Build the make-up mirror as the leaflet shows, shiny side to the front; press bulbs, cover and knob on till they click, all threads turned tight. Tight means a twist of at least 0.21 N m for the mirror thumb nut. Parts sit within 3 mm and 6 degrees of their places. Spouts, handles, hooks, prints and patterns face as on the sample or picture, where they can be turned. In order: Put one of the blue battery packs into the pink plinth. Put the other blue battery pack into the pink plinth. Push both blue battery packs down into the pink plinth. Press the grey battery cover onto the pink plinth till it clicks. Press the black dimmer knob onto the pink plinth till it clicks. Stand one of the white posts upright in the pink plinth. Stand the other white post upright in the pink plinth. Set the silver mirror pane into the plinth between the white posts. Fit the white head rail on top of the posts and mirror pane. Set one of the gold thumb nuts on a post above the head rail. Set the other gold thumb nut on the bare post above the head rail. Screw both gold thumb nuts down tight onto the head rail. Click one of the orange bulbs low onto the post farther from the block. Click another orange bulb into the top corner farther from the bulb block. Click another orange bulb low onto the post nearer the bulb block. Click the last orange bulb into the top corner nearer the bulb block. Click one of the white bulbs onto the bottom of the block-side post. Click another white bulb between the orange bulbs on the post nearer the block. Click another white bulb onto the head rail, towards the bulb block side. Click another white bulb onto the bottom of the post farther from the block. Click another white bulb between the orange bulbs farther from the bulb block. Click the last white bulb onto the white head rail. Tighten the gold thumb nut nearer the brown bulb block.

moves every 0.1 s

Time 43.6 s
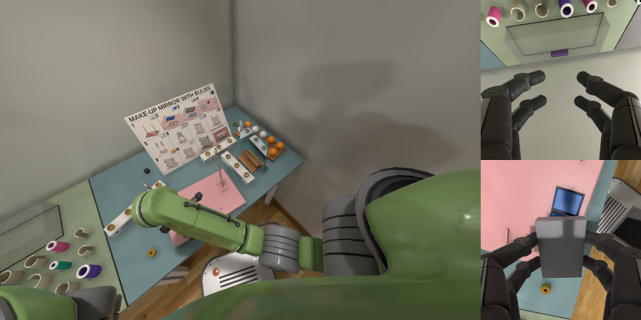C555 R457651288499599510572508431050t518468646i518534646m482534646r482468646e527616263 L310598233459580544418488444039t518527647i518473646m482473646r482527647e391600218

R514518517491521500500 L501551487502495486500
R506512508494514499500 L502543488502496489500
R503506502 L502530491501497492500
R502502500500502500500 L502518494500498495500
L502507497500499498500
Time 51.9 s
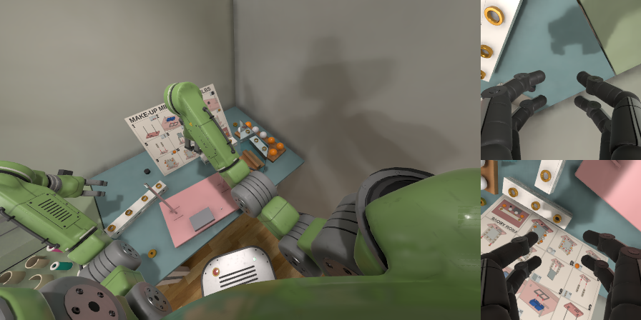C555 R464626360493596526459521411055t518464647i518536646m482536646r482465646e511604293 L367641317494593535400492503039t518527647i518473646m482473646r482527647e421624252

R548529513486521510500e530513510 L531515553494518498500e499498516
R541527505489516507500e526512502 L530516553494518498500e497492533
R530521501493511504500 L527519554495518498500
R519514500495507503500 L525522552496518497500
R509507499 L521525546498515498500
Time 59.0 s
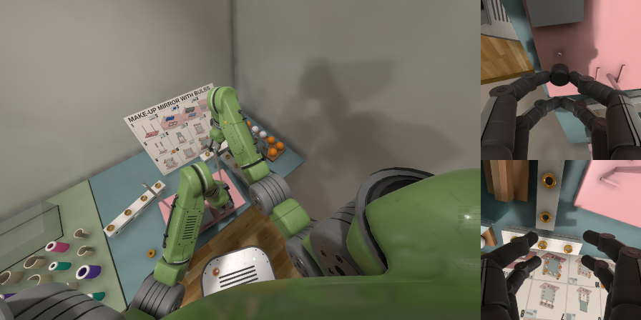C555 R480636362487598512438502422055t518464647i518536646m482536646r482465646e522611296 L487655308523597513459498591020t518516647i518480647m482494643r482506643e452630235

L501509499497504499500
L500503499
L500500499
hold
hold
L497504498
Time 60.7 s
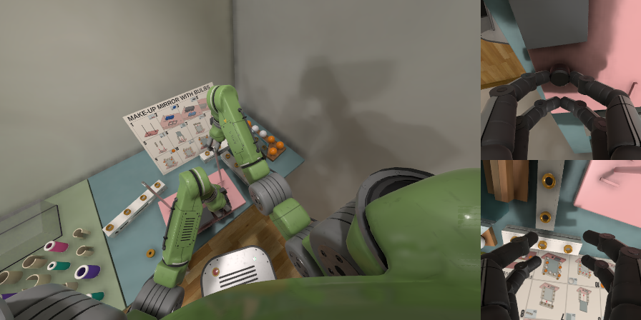C555 R480635363487598512438502422055t518464647i518536646m482536646r482465646e522610296 L484661307524597510461500592020t518516647i518480647m482494643r482506643e451633233

L500500500
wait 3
L500501499t500493498i500510498m500503499r500497499
Lt500499500i500501500m500501500r500499500
Lt500501500i500499500m500499500r500501500
Lt500502500i500499500m500498500r500502500
Lt500502500i500498500m500498500r500502500
Lt500503500i500497500m500497500r500503500
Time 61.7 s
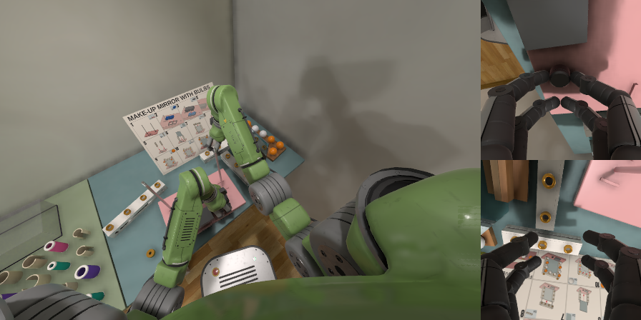C555 R480635363487598512438502422055t518464647i518536646m482536646r482465646e522610296 L484662307523597510461500592025t518519647i518478647m482491643r482508643e451634233

Lt500508500i500492500m500487502r500513502
Lt500508499m500484502r500516502
L501496499i500496499m500486502r500515502
L501492499t500494500i500505500m500500502r500500502
L500490500t500495500m500502501r500498501
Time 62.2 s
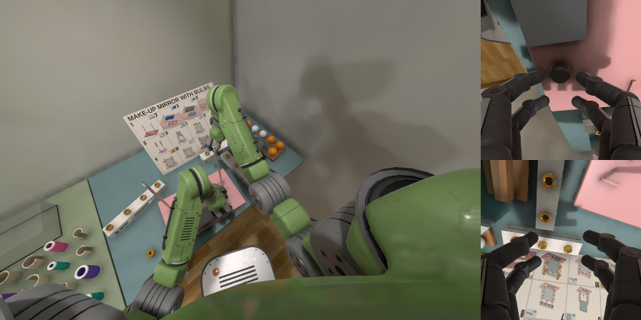C555 R480635363487598512438502422055t518464647i518536646m482536646r482465646e522610296 L484660307524597511461499592034t518524647i518473647m482478646r482522646e451633233

L500491499t500495500i500505500
L501494499499500504500t500494500i500506500m500505500r500495500
L502498499497500507500i500506500
L503499500496500510500t500495500i500506500m500505500r500495500
L503499500495500511500t500494500i500506500m500505500r500495500
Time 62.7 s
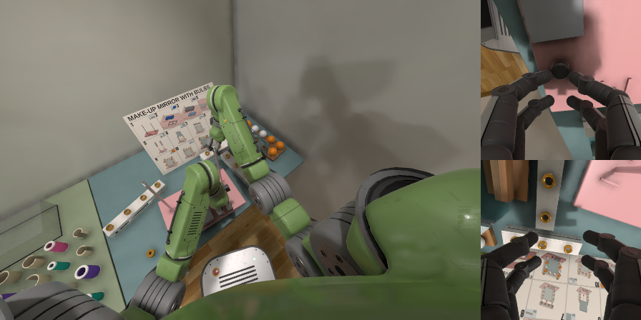C555 R480635363487598512438502422055t518464647i518536646m482536646r482465646e522610296 L485658307512599506461499592018t518516647i518482647m482484646r482516646e452628237

L503500500495500511500t500494500i500506500m500505500r500495500
L502500499495500510500t500495500i500506500m500505500r500495500
L502500499497500507500t500497500i500506500m500504500r500496500
L501501499t500492497i500512495m500511496r500489496
L500502499t500499500i500503500m500501500r500499500
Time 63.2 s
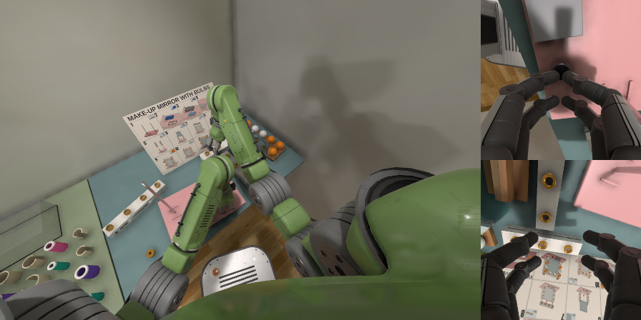C555 R480635362487598512438502422055t518464647i518536646m482536646r482465646e522610296 L485658306500600500461500592000t518507646i518493645m482493645r482507645e455622241

hold
L500503499
L500506500i500499500
L500509500
L500512499t500501500
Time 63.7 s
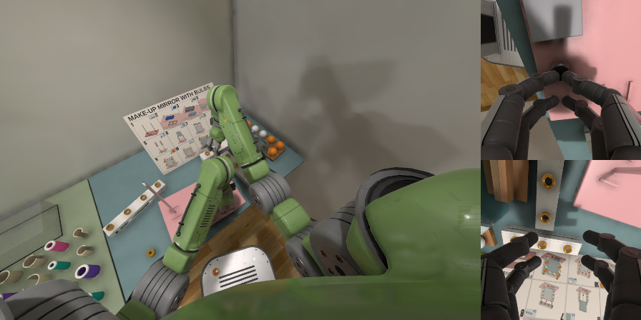C555 R480635363487598512438502421055t518464647i518536646m482536646r482465646e522610297 L485659308500600501461499592002t519508646i518490646m482490646r482509646e455623242

L500515499t500502501i500500501
L499517499
Lt500502501i500499501m500502499r500498499
L499516498499501499500t500496498i500508497m500511495r500489495
Lt500490495i500517493m500520490r500480490
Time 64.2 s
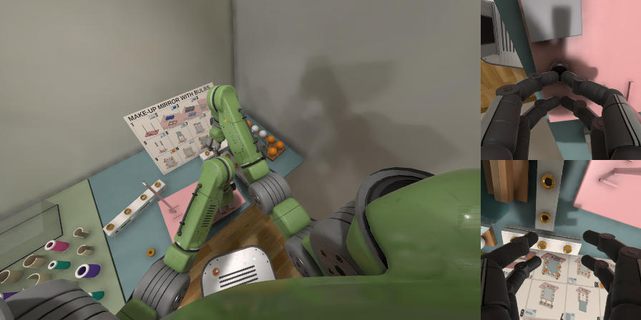C555 R480635363487598512438502422055t518464647i518536646m482536646r482465646e522610297 L485660308499600501461498592000t519506643i518492643m482494645r482506645e455624242

L500515498t499483492i500526487m500527485r500474485
R501500500 Lt499482491i500527485m500530481r500470481
R507503496501502500500 L500511495t499488495i500520490m500522487r500478487
R515510492502504502500e512511487 L501508495t499499501i500506499m500506497r500494497
R525520487503506504500e521524475 L501503495t500507504i500495504m500494502r500505502
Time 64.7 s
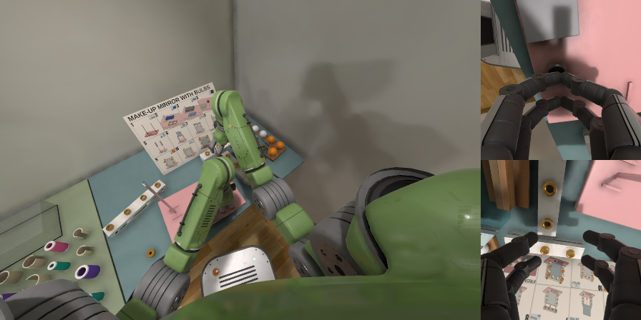C555 R484639361486598515435502424055t518464647i518536646m482536646r482465646e525613293 L485660308499600501461499592000t519505643i518494643m482494645r482506645e455624241

R532529483505508506500e527536465 L501496495t500510504i500491504m500490502r500509502e498493496
R537532480507510507500 L500485496500499499500t500517504i500486503m500486502r500514502e498485495
R536529479508510508500 L498473498504499498500t500522502i500481502m500483501r500517501
R524523485505507507500 L491461499512496497500t500519500i500481500m500482500r500519500
R511516493503504504500 L481454500519492497500t500515500i500482500m500482500r500518500
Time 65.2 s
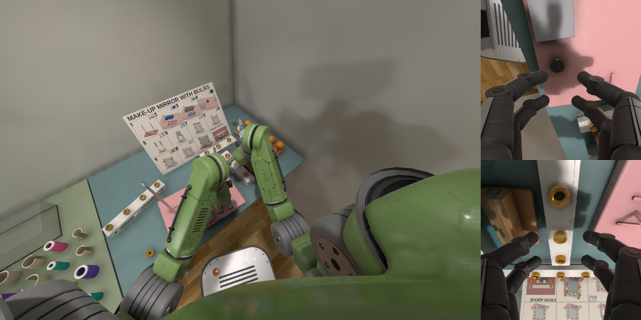C555 R499653352476593528424500435055t518464647i518536646m482536646r482464646e538631273 L482647307502599512457490590041t519530647i518473647m482474647r482526647e453618238

R503509498 L470452502523487498500
R501504499500500500500 L462454505523482500500t500504500
L457456509522478502500
L456458513521476502500e498501493
L456459517519474502500e501500501
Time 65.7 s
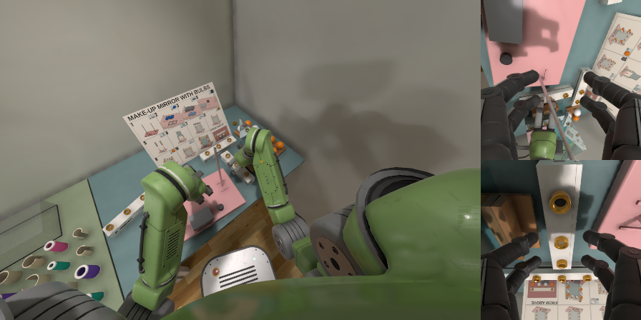C555 R500655352476593528424500435055t518464647i518536646m482536646r482464646e540633271 L461622313490586550430458558055t519536647i518464646m482464647r482535647e449621229

Re500500501 L456460520518473501500e504501513
L457461523518473501500
R500500500 L457461524517474500500
L457461525516474499500
L456461525515475499500
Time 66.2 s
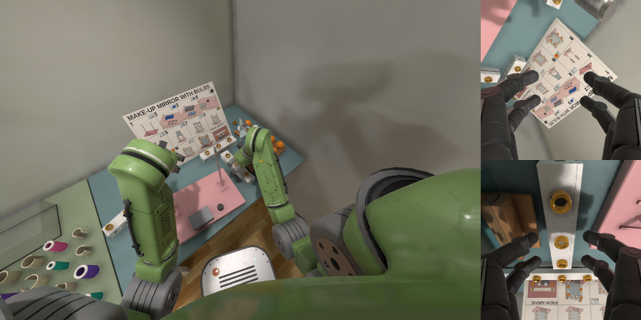C555 R500654352476593528424500435055t518464647i518536646m482536646r482465646e540632271 L437601326463569562414450505055t519536647i518464646m482464647r482535647e452620241

L454463520514477499500
L450465514513478499500
L446470504510481499500
L443475493508484500500
L442481483505487501500
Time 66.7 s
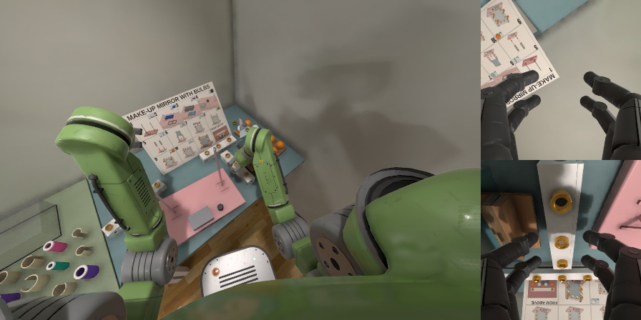C555 R500654352476593528424500435055t518464647i518536646m482536646r482465646e540632271 L409585329444559558417454467055t519536647i518464646m482464647r482535647e448615255

L442486475502489501500
L444490470500492501500
L445494467499494501500
L447496464498494501500
L448498462497495501500
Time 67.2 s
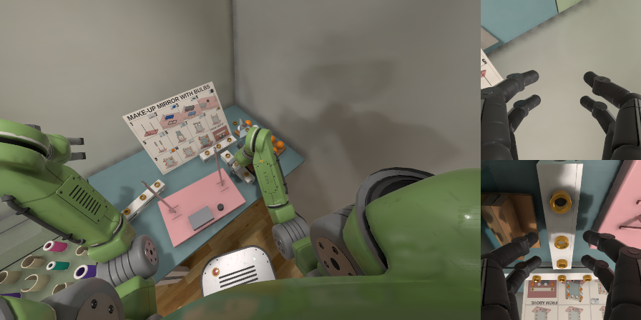C555 R500654352476593528424500435055t518464647i518536646m482536646r482464646e540632271 L379581312437559549423453457055t519536647i518464646m482464647r482535647e437613254

L449499460497496501500
L450501460496496501500e479498487
L451502459496497502500e480496486
L451501459496497502500e477497487
L451502458495497501500
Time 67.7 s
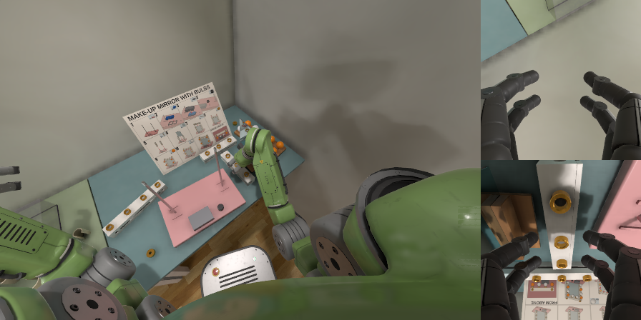C555 R500655352476593528424500435055t518464647i518536646m482536646r482465646e540632271 L351582291433562542426449457055t519536647i518464646m482464647r482535647e424613247

L452502458495498501500
L453504457495498501500
L454504457495498501500
L454503456494498501500
L454503456494499502500
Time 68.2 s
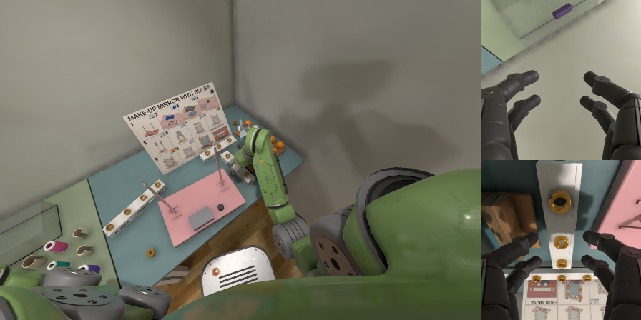C555 R501655352476593528424500435055t518464647i518536646m482536646r482464646e540632271 L326585268432565534427444461055t519536647i518464646m482464647r482535647e410609239

L454504457494499502500
L454504457494499501500
L455504457493499501500
L456504457493500501500
L461504462494500501500
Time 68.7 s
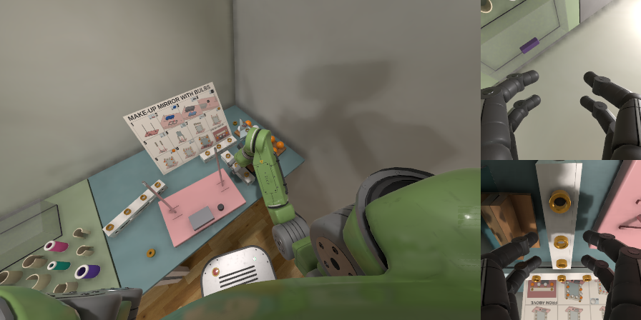C555 R501655352476593528424500435055t518464647i518536646m482536646r482464646e540632271 L303588247432568527427440467055t519536647i518464646m482464647r482535647e396603230

L467503467495500501500
L477502477496500501500
L486500486497500501500
L494500494
L499499498
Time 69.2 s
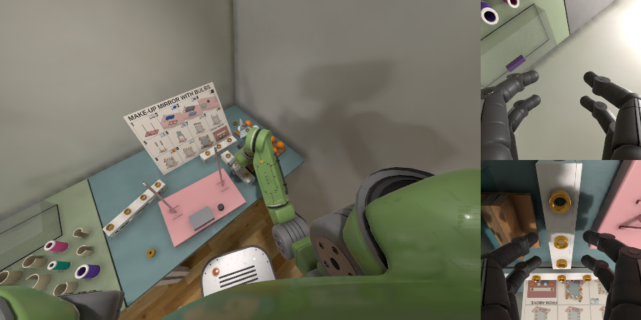C555 R501655353476593528424500435055t518464647i518536646m482536646r482464646e540632271 L291589235432569523427438471055t519536647i518464646m482464647r482535647e390598225

hold
hold
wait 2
L502498500
hold
hold
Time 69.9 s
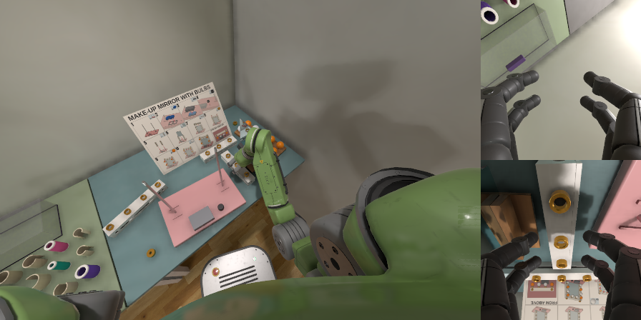C555 R501655352476593528424500435055t518464647i518536646m482536646r482464646e540632271 L291589236431569523427437471055t519536647i518464646m482464647r482535647e390598226

hold
R500503500
R499508501500500501500
R498512503
R497515505
R496518505
